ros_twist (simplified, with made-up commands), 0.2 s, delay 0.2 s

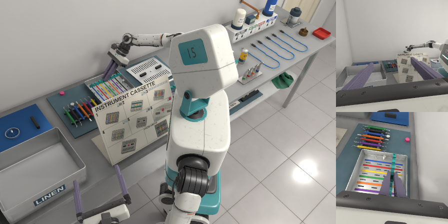R 530 -514 925, 44 44 -78, 71 -71 0, 11. L 362 263 1197, 42 -90 -7, -88 -43 22, 128. Base. Camera 180 764 2093, -2 -68 -73, -99 -9 11

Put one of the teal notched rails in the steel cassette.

right_twist: {linear: {x: 0.000, y: 0.001, z: -0.013}, angular: {x: 0.00, y: 0.00, z: 0.00}}
right_gripper: {position: 0.000}
left_twist: {linear: {x: 0.000, y: 0.000, z: 0.000}, angular: {x: 0.00, y: 0.00, z: 0.00}}
left_gripper: {position: 0.128}
cmd_vel: {linear: {x: 0.000, y: 0.000}, angular: {z: 0.00}}
